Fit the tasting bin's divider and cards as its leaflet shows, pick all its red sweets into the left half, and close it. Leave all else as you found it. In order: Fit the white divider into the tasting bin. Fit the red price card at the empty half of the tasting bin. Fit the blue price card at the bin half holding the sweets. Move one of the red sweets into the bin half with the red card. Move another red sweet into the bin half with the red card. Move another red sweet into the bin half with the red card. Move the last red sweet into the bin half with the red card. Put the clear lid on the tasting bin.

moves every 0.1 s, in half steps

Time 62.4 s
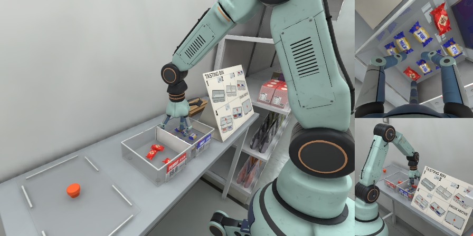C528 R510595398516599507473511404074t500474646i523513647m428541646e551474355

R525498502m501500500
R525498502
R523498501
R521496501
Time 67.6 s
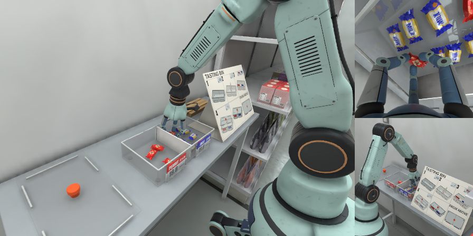C528 R502598399495599513482512402024t500482646i519510647m482509647e552473354

Ri495499498m506499498
hold
hold
R500480500
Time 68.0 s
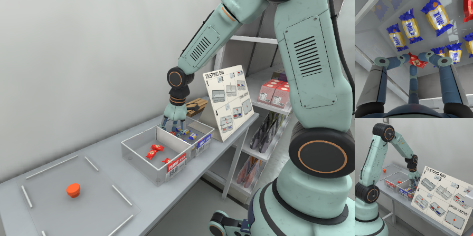C528 R502598399495599513482512402023t500482645i518509646m482508646e552473354

R500456500
R499428497t500502500i494498498m506498498
R495414490500502500500
R485434454500512500500
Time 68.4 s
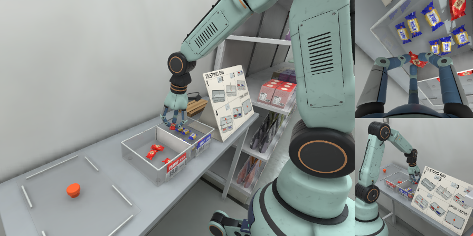C528 R502586399495599513482512402021t500483645i518509646m483508646e560468348

R473464420500524500500
R469486401498528499500
R467496397498530499500
R468500395498532499500
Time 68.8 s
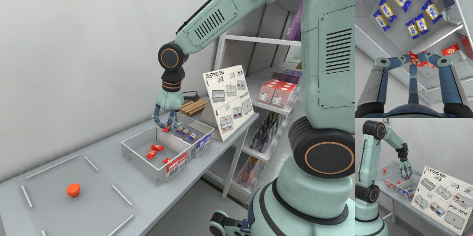C528 R496579382497599514465512407020t500484645i518508646m483508646e562466343

R466504394500530500500
R467510397500530500500
R472522408498526499500
R482550440497518501500
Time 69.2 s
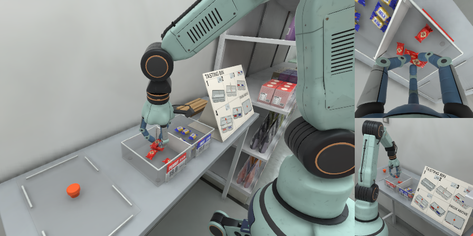C528 R489581357501599515444513418020t500484645i518508646m483508646e558468340

R492572476
R499566494
R501548498
R501534498
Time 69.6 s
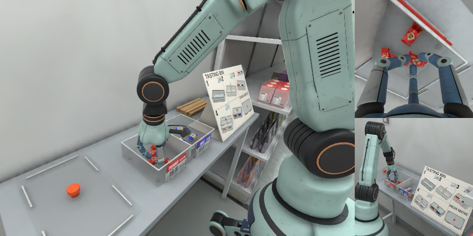C528 R487594354501599514441512420020t500484645i518508646m483508646e549471341

R500524500
R500512500
hold
hold
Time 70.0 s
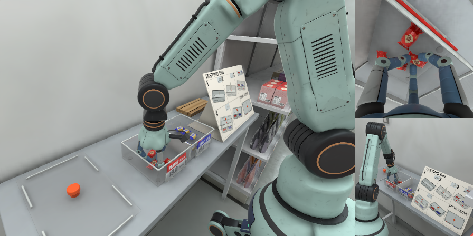C528 R487597354501599514441512420020t500484645i518508646m483508646e547472341

hold
R500502500t500499500i495499498m505499498
Rt500496501i499502500m501502499
Rt500492502i503504501m496504501
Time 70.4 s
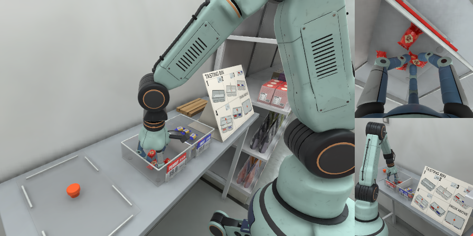C528 R487597354501599514441512420021t500482645i518508645m483508646e547472341

R500496500t500492502i505505501m494505501
R500476500i505504501m494505501
R499452502t500497500m497503500
R501428503500502500500m499501500
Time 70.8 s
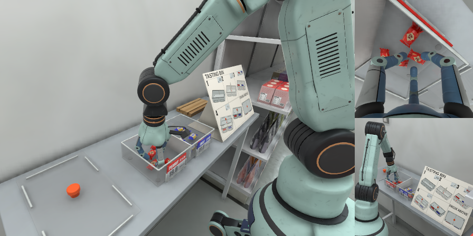C528 R487592354501599514441512420036t500475647i523513647m477513647e550471341

R504416505499508502500
R520424528497528508500
R539440554496548514500
R557462578494560517500i499500500
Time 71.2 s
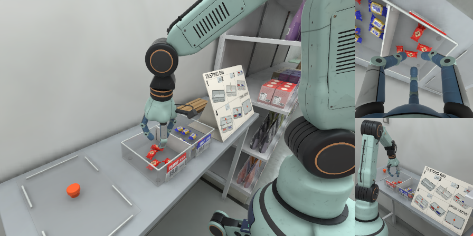C528 R492576360497599512426506433037t500474646i523513647m477513647e565465340

R567480591494566517500
R571498596492568516500
R571512599490568515500
R571520599490566512500
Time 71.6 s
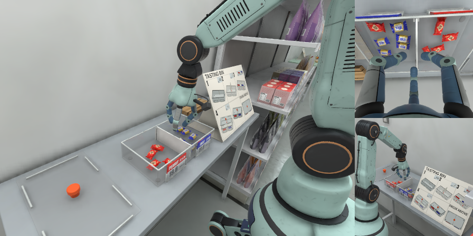C528 R505574377490599508405493471036t500474646i522513647m477513647e574463337

R569520593490562512500
R555518574492550509500
R537514550494534506500
R517506525499516502500
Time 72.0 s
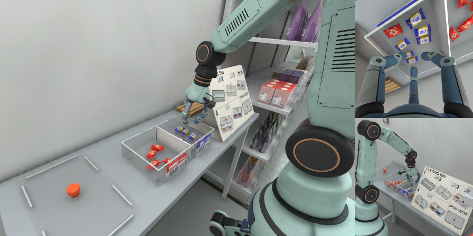C528 R518578395484599506402484512036t500474646i522513647m477513647e572464339

hold
hold
R500502500500500500500
hold
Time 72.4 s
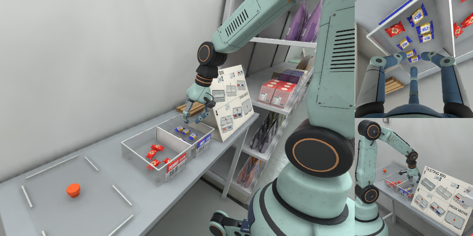C528 R519578397484598506403483516036t500474646i522513647m477513647e572464339

hold
hold
Rt500483501
Rt500478503
Rt500478502
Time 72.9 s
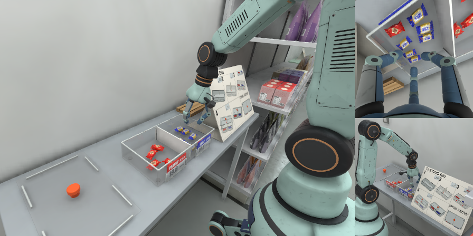C528 R519578397484598506403483516046t500460648i522513647m477513647e572464339

Rt500478500
Rt500482499
Rt500486499
Rt500490499
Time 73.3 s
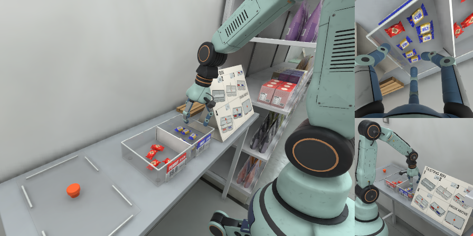C528 R519578397484598506403483516062t500436648i522513647m477513647e572464339

Rt500492500
Rt500493500
Rt500494500
Rt500493499
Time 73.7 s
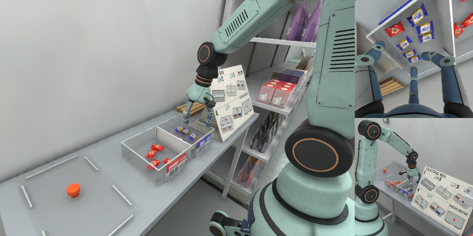C528 R519578397484598506403483516068t500426648i522513647m477513647e572464339

Rt500492498
R500504500t500494498
R501520498496498499500
R501538496491496499500
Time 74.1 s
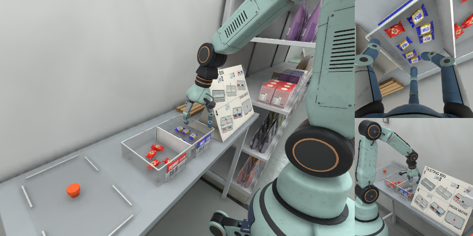C528 R519580396484599505403483516073t500418646i522513647m477513647e571464341

R502552497t500499500
R506556499
R504542501
R501528498
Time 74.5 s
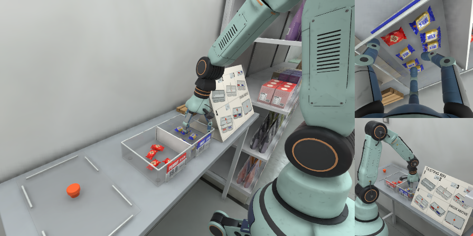C528 R520591396484599502402484515074t500417646i522513647m477513647e566466347

R501522498
R500518500
R500510500
R500504500t500499500
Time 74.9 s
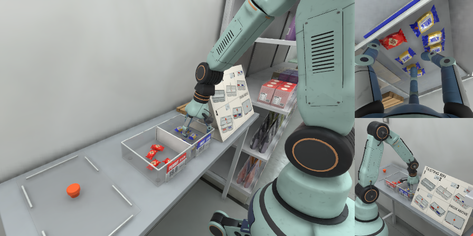C528 R520595396484599502402484515074t500417646i522513647m477513647e564467349

hold
hold
Rt500497499
R498500499t500494497
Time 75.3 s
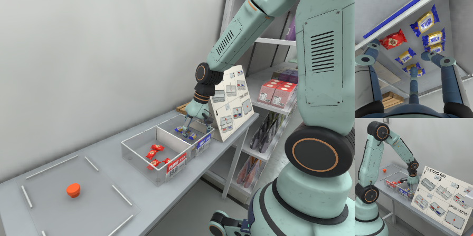C528 R520595396484599502402484515074t500417646i522513647m477513647e564467349

R493500493t500492496
R487498484t500491495
R484498480t500492496
R484500480t500495497
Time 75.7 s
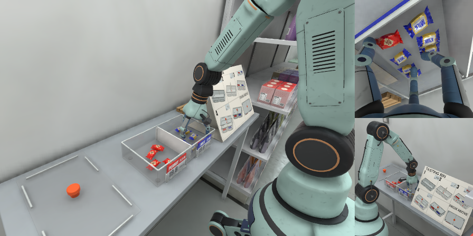C528 R517595394484599502402484515079t500410643i522513647m477513647e564467349

R484500480t500499500
R483500479t500504502
R483498482t500508504
R484496485t500509504
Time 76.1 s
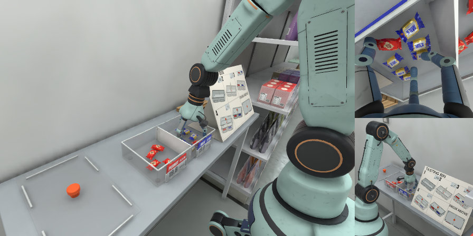C528 R514594390484599502402484515077t500413645i522513647m477513647e563467348

R489488491t500505502
R495482497t500501500
R500486500
hold
